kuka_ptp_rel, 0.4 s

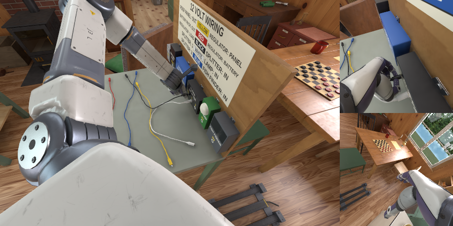R joints 10 117 23 86 115 -85 7, 429 -489 559, 0 0 -100, 100 0 0, 96, tips 15 -12 123, 21 106 124, 4 106 125, -13 107 122, -28 104 102. L joints -59 129 18 110 42 -38 159, 548 362 75, 28 -39 -88, -48 -85 22, 0, tips 16 -36 106, 19 -57 108, 7 -45 63, -10 -43 55, -22 -42 50. Torso joints 712. Base. Head 44 52. Camera 105 52 616, 44 43 -79, 69 -72 0

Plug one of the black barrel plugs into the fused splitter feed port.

L: PTP_REL {A1 0.16, A2 -0.29, A3 -0.17, A4 0.16, A5 -0.19, A6 -0.02, A7 -0.07}
L: GRIP(0.0)
L: SET_thumb({thumb_x -0.6, thumb_y 6.5, thumb_z 4.5})
L: SET_index({index_x -0.8, index_y -4.1, index_z 3.8})
L: SET_middle({middle_x 0.0, middle_y 0.0, middle_z -1.1})
